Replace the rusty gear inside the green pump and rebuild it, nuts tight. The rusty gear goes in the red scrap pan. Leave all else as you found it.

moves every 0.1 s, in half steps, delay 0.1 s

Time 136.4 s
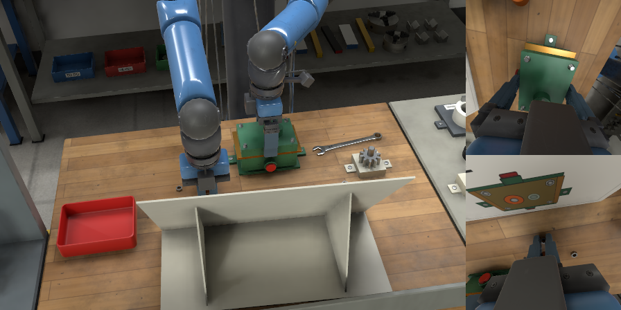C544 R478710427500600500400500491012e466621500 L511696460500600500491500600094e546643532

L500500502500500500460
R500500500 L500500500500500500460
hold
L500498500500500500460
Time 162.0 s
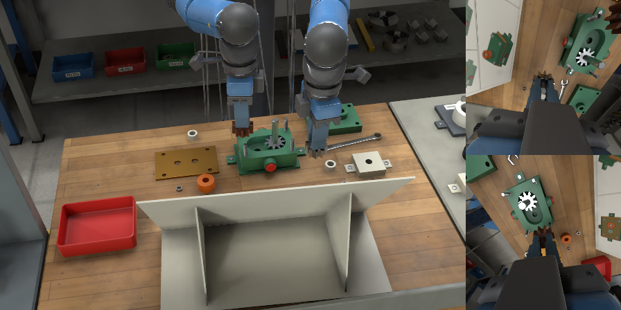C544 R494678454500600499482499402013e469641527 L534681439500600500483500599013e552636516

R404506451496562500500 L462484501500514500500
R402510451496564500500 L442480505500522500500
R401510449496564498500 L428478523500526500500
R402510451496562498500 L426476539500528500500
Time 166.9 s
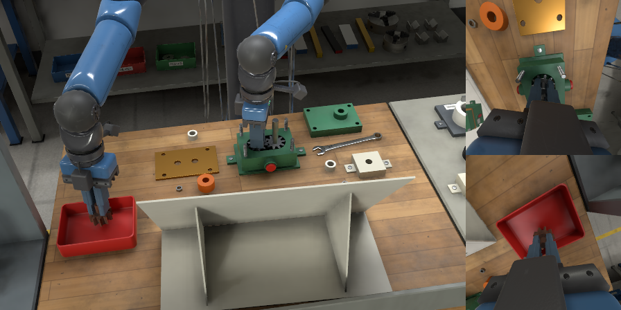C544 R423700417497599485402500521013e441622502 L506698460500600500522500598013e544642530

hold
R500500500498500500517
hold
R500498502
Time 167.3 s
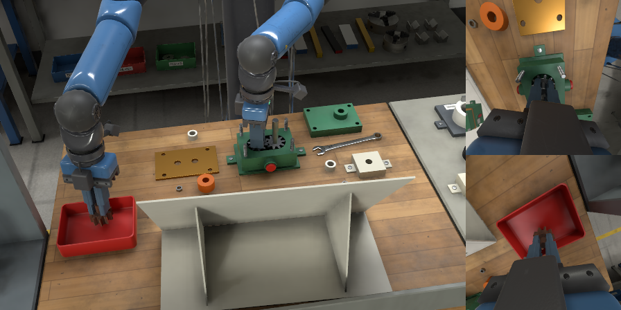C544 R423700417497599485402500521013e441623502 L506698460500600500522500598013e544642531

hold
hold
hold
R500494502 L502492502
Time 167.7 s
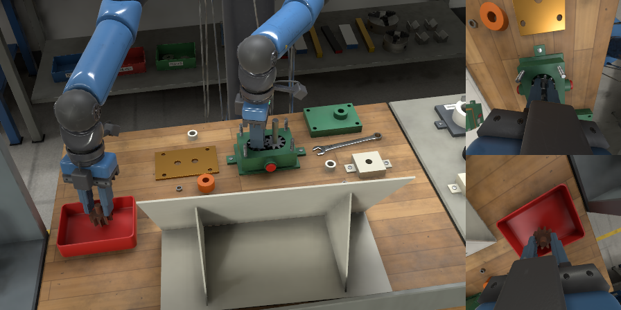C544 R423700417497599484402500521030e441623503 L506698460500600500522500598013e544642531

R500482502 L502482502
R502468502500498502540 L502464500
R505454505502496502540 L502442500
R514460514502486502540 L500440502500490500500
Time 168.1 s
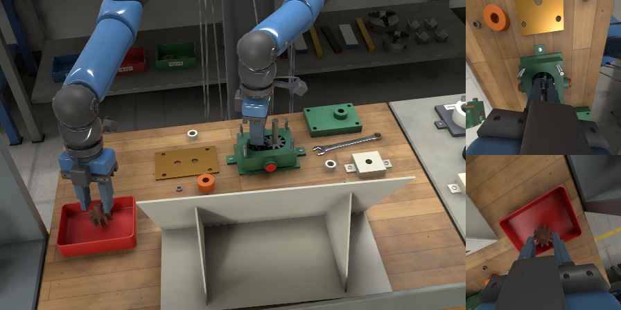C544 R423695417496599485402500520051e442625504 L506693460500600500522500598013e544642530

R525480525502470504535 L500454500500470500500
R539502540507450505500 L498476500500448500500
R551514552509432507500 L498496500500430500500
R562520563509420509500 L498504500500432500500
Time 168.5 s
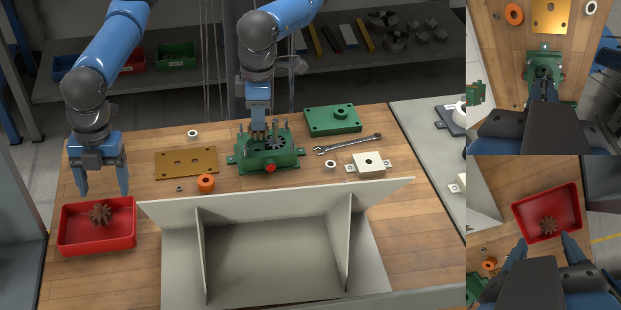C544 R429691423497599486400497497070e445630509 L507685460500600500499500600013e544641529

R569522572509412509500 L500504500500450500500
R571522574509408507500 L500500500500472500500
R571522574511406505500
R571524574511406505500 L500498502
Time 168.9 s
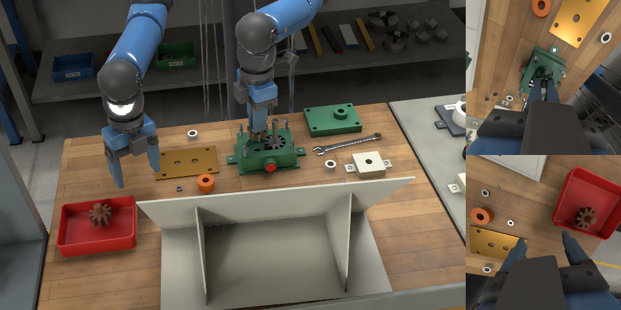C544 R443696437498600491423493437081e451639522 L506686460500600500462500592013e543641529

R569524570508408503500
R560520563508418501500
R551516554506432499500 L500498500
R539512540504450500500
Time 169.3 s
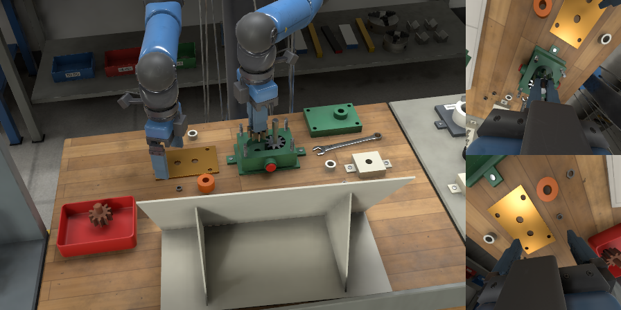C544 R459701452499600498481497402094e456645534 L506686460500600500461500592013e543641529

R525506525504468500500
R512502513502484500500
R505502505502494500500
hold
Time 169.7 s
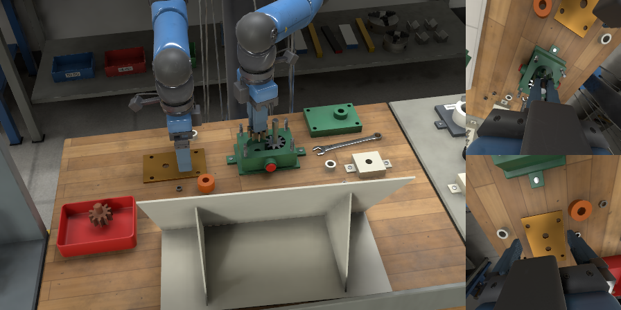C544 R465703459499600500509500400094e458646538 L506686460500600500461500592013e543641529

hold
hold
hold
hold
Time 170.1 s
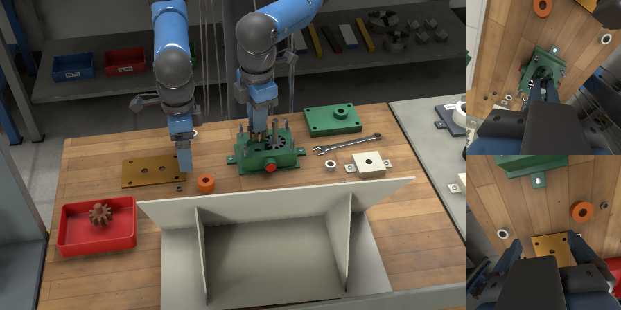C544 R465703459500600500509500400094e458646538 L506686460500600500461500592013e543641529

hold
R492500499 L500508502
R479500496 L500520502
R463500490 L500530502
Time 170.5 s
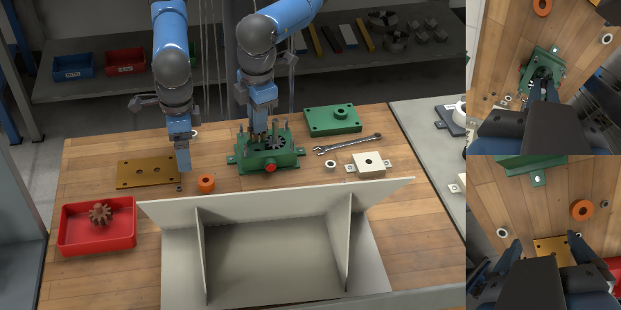C544 R463703458500600500509500400094e457646538 L506688460500600500461500592013e544642530

R450498486 L500534502
R444498485 L500534502
R446500484 L500532500
R458500489500500498500 L500524500
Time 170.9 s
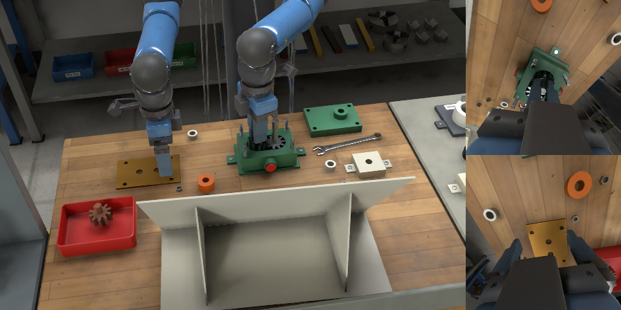C544 R451703455500600500509500400094e454645535 L506696460500600500461500592013e544642530

R475498495 L502514502
R490498497
hold
hold
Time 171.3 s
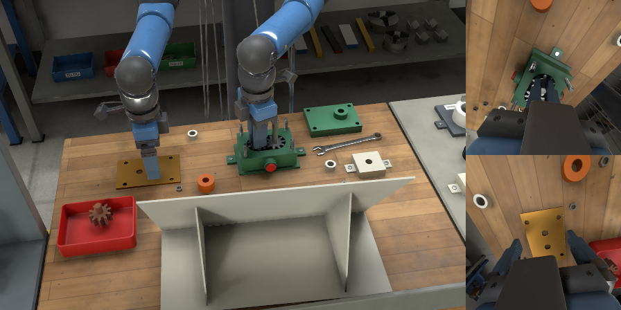C544 R448703454501600500509500400094e453645534 L506698460500600500461500592013e544642531

L500498502500500500500
hold
hold
hold
L502500502500500500517
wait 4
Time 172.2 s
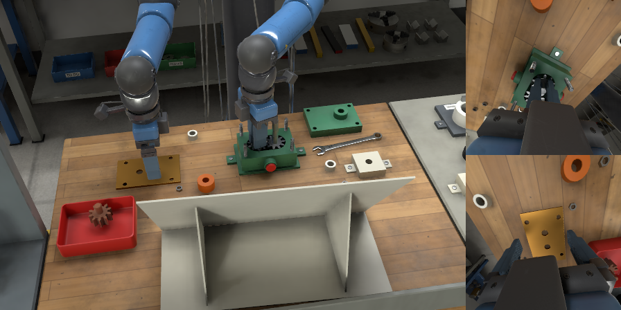C544 R448703454501600500509500400094e453645534 L506698460500600499461501592015e544642531

hold
R498500500 L498498500
R492502499500502500500 L498490500
R485506496 L500476500
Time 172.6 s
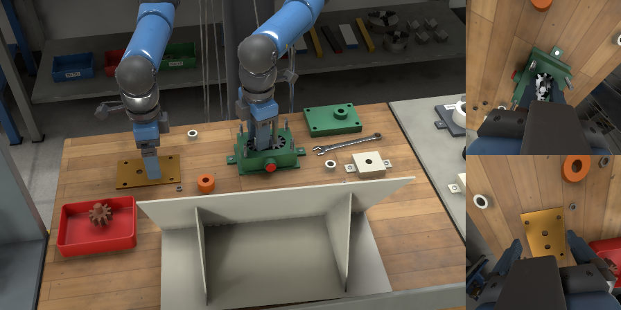C544 R447703454501600500509500400094e453645534 L506698460500600500461500592030e544642531

R481514494498502502500 L502458500
R481522494 L508442497500502500510
R488526497 L525434493502506500500
R496524500 L545438489502510500500
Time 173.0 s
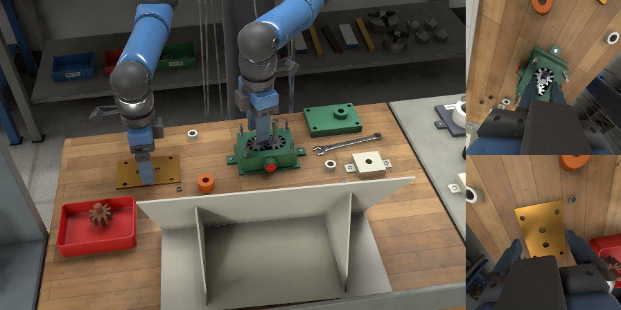C544 R444706453500600500508500400094e452644533 L507690460500600499462501592030e544642530

R502518500 L564460482500514500500
R502510500 L580488478500516500500
L586518478500518500500
L584542478500518500500
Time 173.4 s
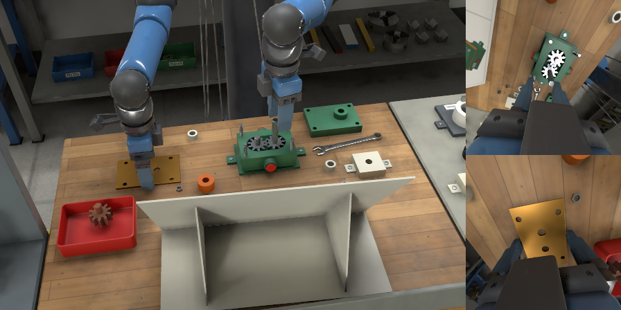C544 R443710453500600500508500400094e452644532 L520681456500600500471500596040e549642528

R500500502 L576560481500516498500
L568566482500516498500
L560562483500514500500
L551552486500510500500
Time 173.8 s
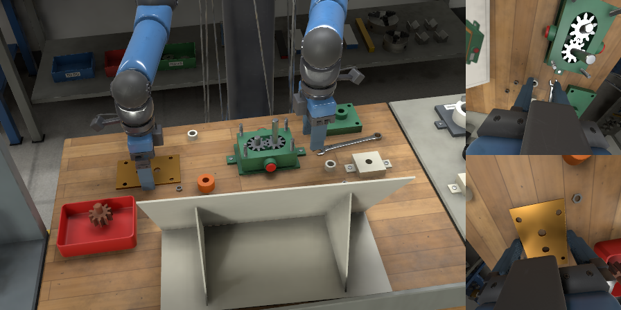C544 R444710453500600499508499400094e452644533 L538693451500600500484500599040e555643529

L535534490498506498500
L522520495498504498500
L510510499
hold
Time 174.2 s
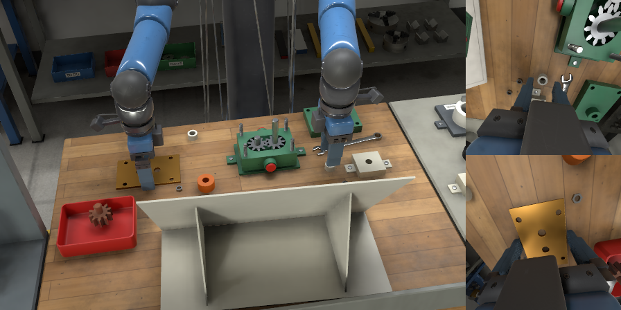C544 R444710453500600499508500400094e452644533 L546701449500600500490500599040e557643528

hold
R500500500500500500460
R500500500500500500460
R500500500500500500460
hold
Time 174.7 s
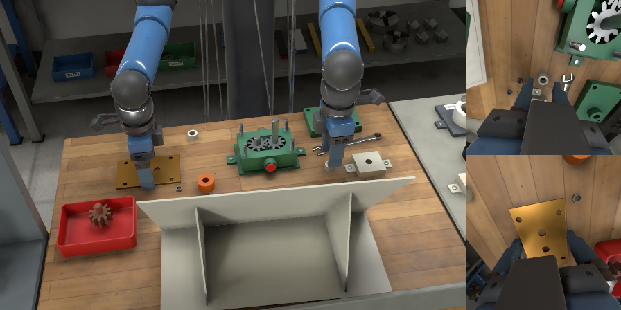C544 R443710453500600500508500400094e452644533 L546702448500600500490500599040e558643528

hold
R500500500500500500490
R500500500500500500490
R500500500500500500490
hold
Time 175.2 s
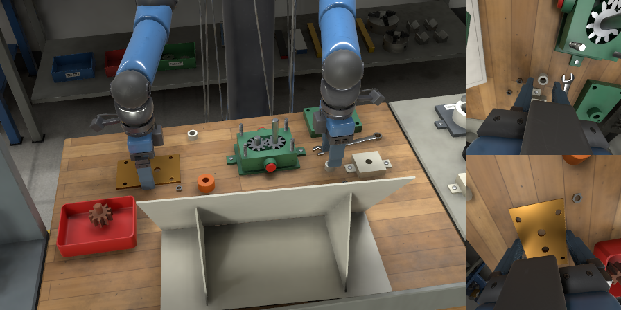C544 R443710453500600500508500400088e452644533 L546702448500600500490500599040e558643528

hold
hold
hold
L500510500500502500500
L502522500
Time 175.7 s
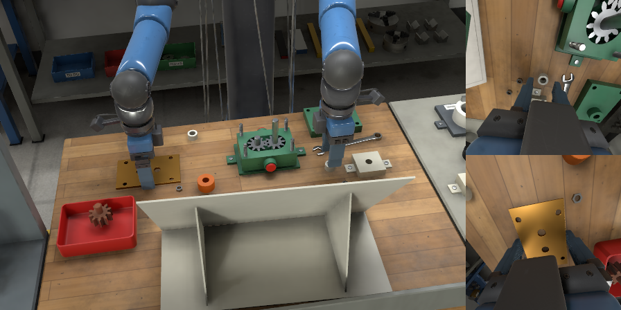C544 R443710453500600500508500400088e452644532 L546703448500600500490500600040e558643528

L502530500
L500532500
L500524500
L500512500
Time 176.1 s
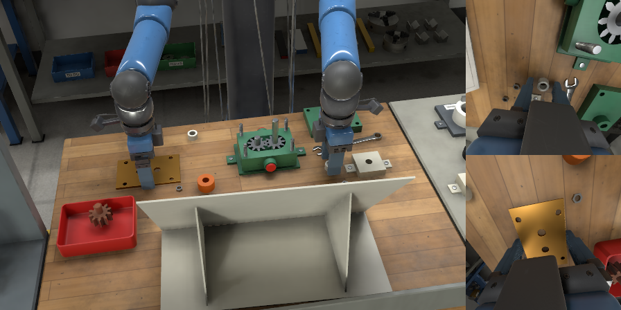C544 R443710453500600500508500400088e452644533 L546709448500600500491500600040e558643527

L500504500
hold
hold
L500500500500500500460
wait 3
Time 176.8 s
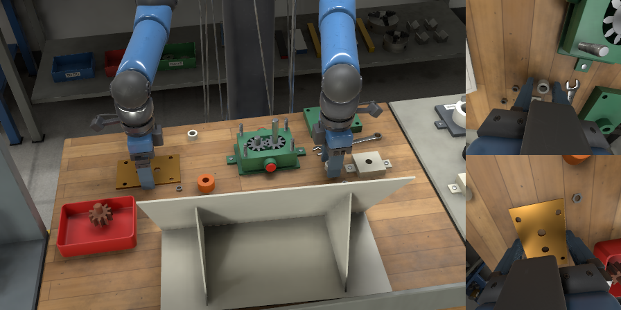C544 R443710453500600500508500400088e452644533 L546710448500600500491500600040e558643527

hold
hold
hold
hold
R500488500 L500486500
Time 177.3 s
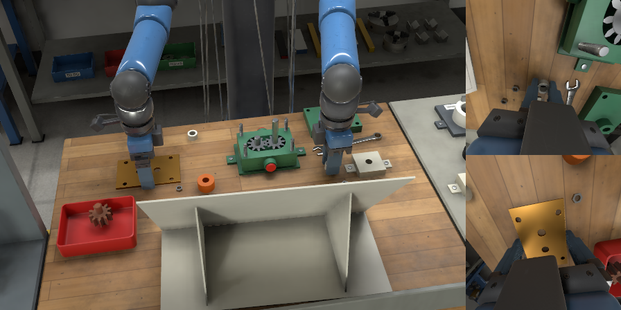C544 R443710453500600500508500400088e452644532 L546710448500600500491500600023e558643527

R502474500 L500470502
R512460501 L509448509
R529448505 L522430517
R555446508 L531422524
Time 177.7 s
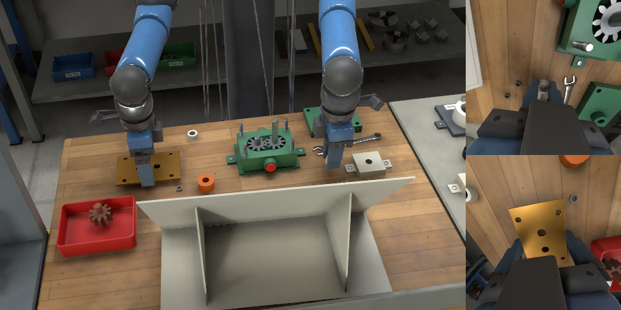C544 R445705453500600500508500400088e453645533 L548701449500600500491500600023e559644530

R578450511 L534426528
R590454513 L527446521
R594454513 L518470514
R596452511 L509486507
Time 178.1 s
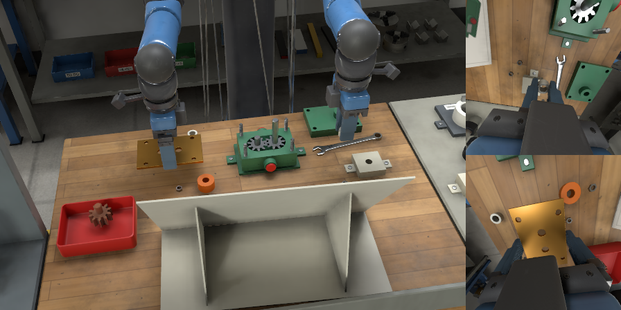C544 R463695455499600500508500400088e458645535 L554687454500600500491500600023e560645532

R594452511
R596452511
R598454512500498498500
R600460514
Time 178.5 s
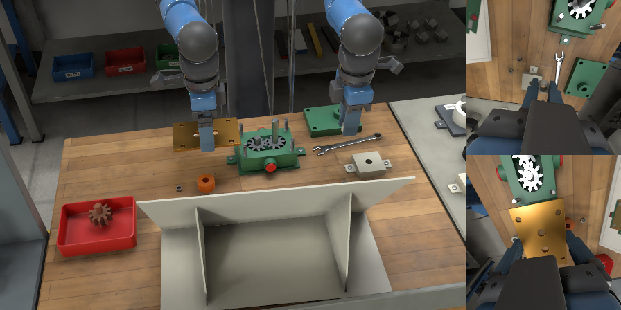C544 R484685457500600500508500400088e465644533 L554686454500600500491500600023e560645532

R600468512
R592480511
R580488511
R556494510
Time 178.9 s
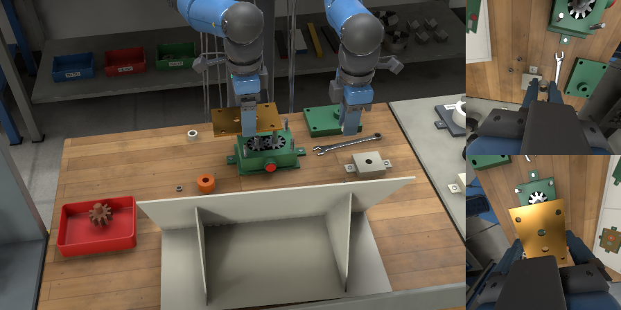C544 R505680460500600500509500400088e473641530 L555686454500600500491500600023e560645532

R535494506
R514496502
hold
hold
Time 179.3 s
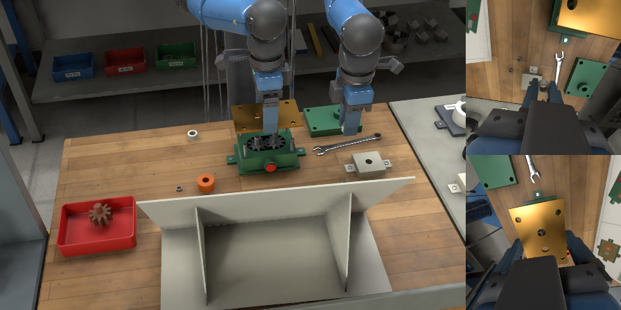C544 R511680460500600500509500400088e475641529 L554686454500600500491500600023e560645532

hold
hold
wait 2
R500504502500498500500
R500514502
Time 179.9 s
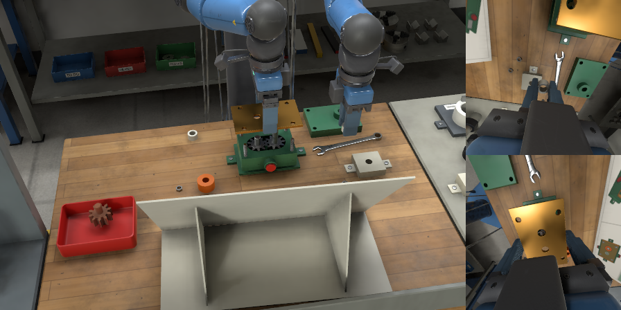C544 R511680460500600500509500400088e475641529 L554687454500600500491500600023e560645532

R500524502
R500528502
R500530502
R500530502
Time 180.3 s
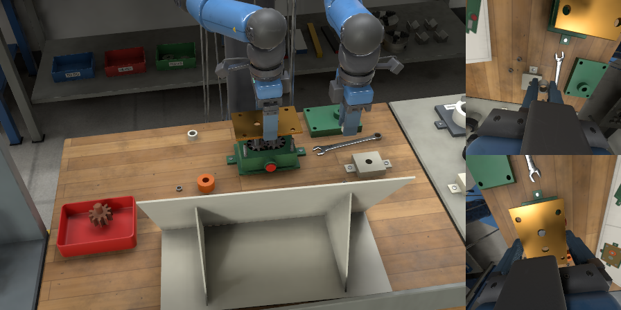C544 R511687460500600500509500400088e474641531 L554687454500600500491500600023e560645532

R500530502
R500530502
R500528502
R500524502
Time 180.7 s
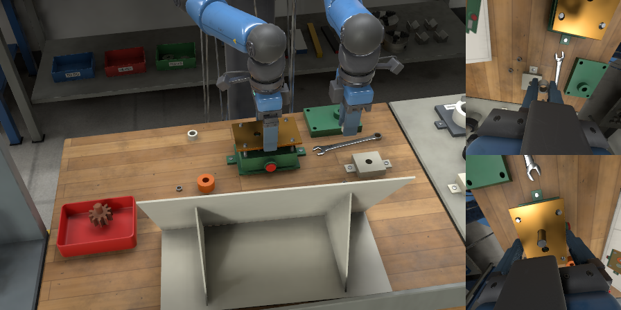C544 R511695460500600500509500400088e474642531 L554686454500600500491500600023e560645532

R500514500
R500506500
R500500502
hold
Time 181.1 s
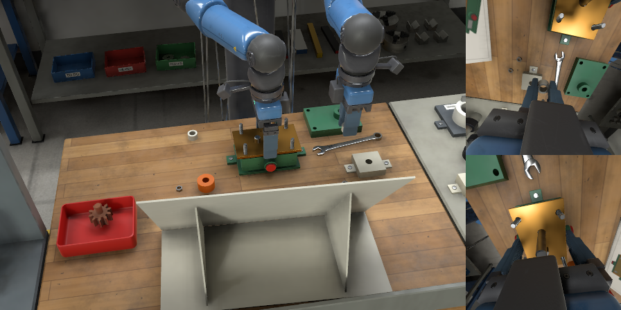C544 R511699460500600500509500400088e474642531 L554687454500600500491500600023e560645532

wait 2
R498498500500500500510
hold
R500498502
hold
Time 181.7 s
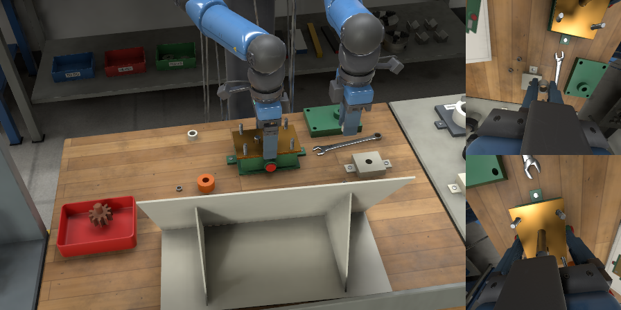C544 R511699460500600500509500400093e474642531 L554686454500600500491500600023e560645532

hold
hold
R500494500 L496498500
R500482500 L486496502
R492468503500500500460 L470492504
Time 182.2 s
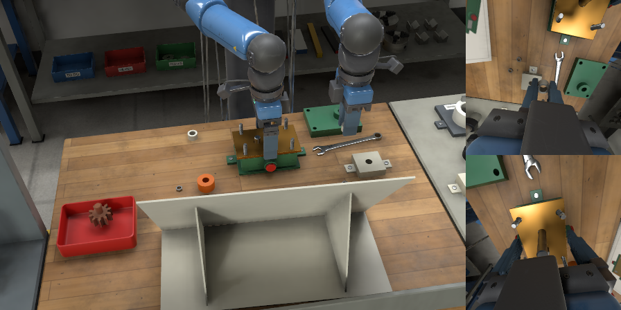C544 R511698461500600500509500400094e474642532 L554686454500600500491500600023e560645532

R481458508500500500460 L453486508
R460460519500500500460 L435482510
R431470532500500500460 L419480514
R412488539502500502470 L411478515
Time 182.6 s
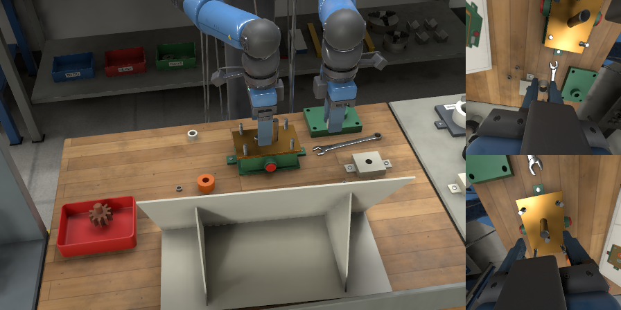C544 R505689463500600499509499400063e469645536 L542683456500600500491500600023e556645532

R406512541 L409478515
R406532541500500500500 L415482512
R408544541 L427488511
R414544538 L447494508
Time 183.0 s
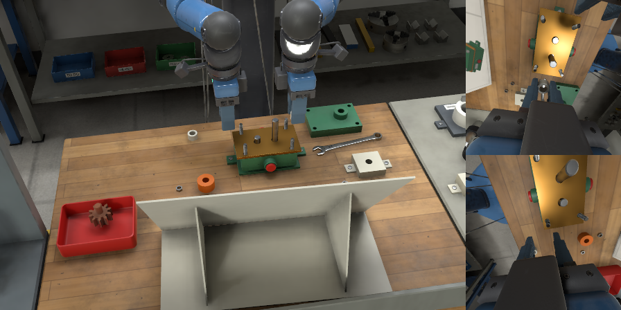C544 R487692472500600500509500400040e462648546 L525680459501600500491500600023e551644531

R426538535 L466498506
R441530527 L482500504
R462520517
R479510509
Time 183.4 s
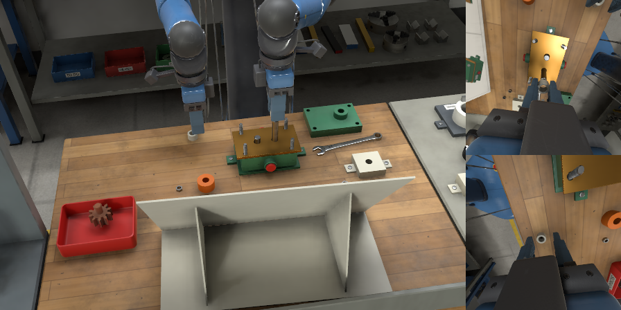C544 R470701480500600500509500400040e457651559 L516679461500600500491500600023e548643531

hold
hold
hold
R500500502
